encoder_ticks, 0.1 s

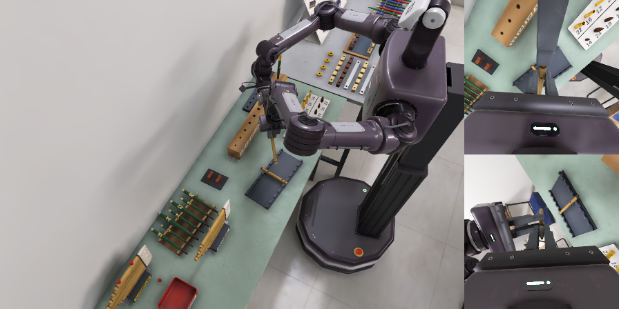R joints 77 29 -91 80 -52 41 122, 471 47 1016, -35 77 -54, 26 -47 -84, 10. L joints 111 30 -121 110 -59 9 103, 449 93 992, 4 -10 -99, -91 -42 0, 12. Torso joints 800. Base. Camera 331 986 2220, 17 -52 -84, -96 -27 -3
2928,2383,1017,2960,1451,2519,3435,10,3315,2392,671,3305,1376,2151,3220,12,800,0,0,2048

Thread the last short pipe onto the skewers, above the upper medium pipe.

2925,2383,1018,2963,1453,2515,3436,0,3316,2394,672,3306,1377,2149,3221,0,800,0,0,2048
